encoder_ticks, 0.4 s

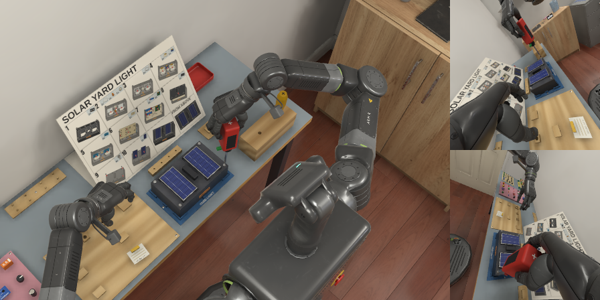R joints 73 64 -50 124 100 -77 -3, 366 -187 1069, -3 1 -100, 47 88 -1, 35, tips 14 19 124, 24 70 125, 6 70 125, -10 43 56, -22 41 51. L joints 82 59 -79 108 110 -55 -37, 433 148 986, 3 -13 -99, -20 97 -14, 64, tips 15 -7 125, 24 -86 126, 7 -87 125, -10 -40 66, -22 -39 60. Torso joints 300. Base. Camera -116 462 2347, 30 -41 -86, -73 -68 6
2883,2780,1479,3460,3183,1171,2020,35,14,19,124,24,70,125,6,70,125,-10,43,56,-22,41,51,2976,2714,1147,3275,3304,1421,1627,64,15,-7,125,24,-86,126,7,-87,125,-10,-40,66,-22,-39,60,300,0,0,2048

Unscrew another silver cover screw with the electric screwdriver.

2878,2778,1477,3456,3177,1175,2015,20,19,66,103,21,45,116,5,47,115,-10,43,56,-22,41,51,2975,2715,1147,3275,3303,1421,1627,64,15,-8,125,24,-85,126,7,-87,125,-10,-40,66,-21,-39,59,300,0,0,2048
